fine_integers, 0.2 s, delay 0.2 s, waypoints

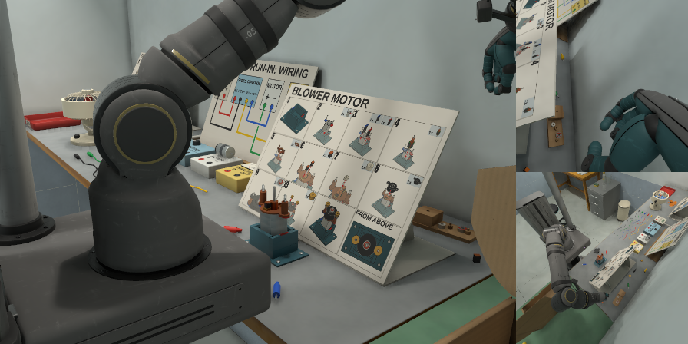R 594 -120 291, 0 -1 -100, 67 75 -1, 9, tips 14 24 91, 15 55 92, 6 37 62. Base. Camera -152 -526 411, 55 77 -30, 81 -58 -1
59430,-11985,29102,-11182,-29332,117,930,1449,2385,9063,1486,5489,9151,550,3662,6211,0,0,0

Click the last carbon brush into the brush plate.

59493,-12190,26875,-11247,-29281,25,943,1451,2415,9065,1486,5445,9147,549,3623,6195,57,0,0
